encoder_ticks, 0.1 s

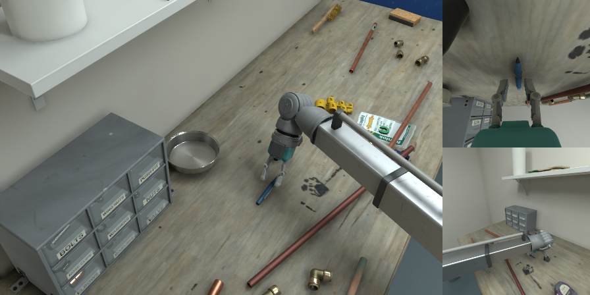R joints 69 179 173 28 -102 68, 416 -708 26, 35 35 -87, -71 70 0, 27. Torso joints 595. Camera 687 -5 837, -14 -71 -69, -98 19 0
2833,179,173,2363,890,2826,27,595

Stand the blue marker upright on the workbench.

2833,179,173,2363,890,2826,27,590
